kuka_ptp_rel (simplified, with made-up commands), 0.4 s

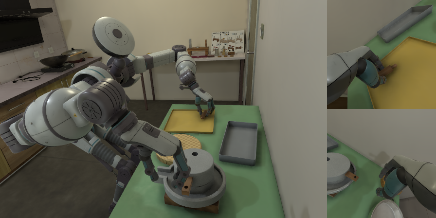R joints 1 93 56 82 95 -74 -7, 672 -740 277, 0 0 -100, 100 3 0, 37, tips 21 29 153, 30 87 154, 5 87 155. L joints 130 57 -103 131 50 -65 75, 649 124 25, -1 -6 -100, -98 20 0, 20, tips 22 -38 153, 30 -79 154, 6 -78 154. Torso joints 276. Camera 841 -1159 678, -31 85 -42, 95 29 -10

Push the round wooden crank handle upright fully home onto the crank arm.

R: PTP_REL {A1 -0.02, A2 0.01, A3 -0.01, A4 -0.09, A5 0.05, A6 0.02, A7 -0.07}
R: GRIP(37.5)
L: PTP_REL {A1 3.60, A2 -1.76, A3 0.93, A4 1.54, A5 0.78, A6 -1.77, A7 -1.38}
L: GRIP(5.0)
L: SET_middle({middle_x -0.1, middle_y 1.6, middle_z -0.8})
